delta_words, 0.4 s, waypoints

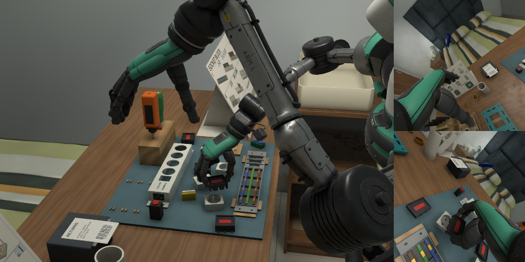R 32 696 1072, -1 100 0, -97 -1 -24, 44, tips 15 17 124, 24 76 125, 7 76 125, -10 42 56, -22 42 51. L -73 313 678, 0 100 1, 98 0 -20, 96, tips 15 12 123, 21 -106 124, 4 -106 125, -13 -107 122, -28 -104 102. Base. Camera 775, -1 45 89, 100 3 0

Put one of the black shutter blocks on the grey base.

R right 96 up 5 away 105 cw 22 close 14t502529493i498484497m499485496r500500500l500500500 L right 0 tipaway 0 B500500500
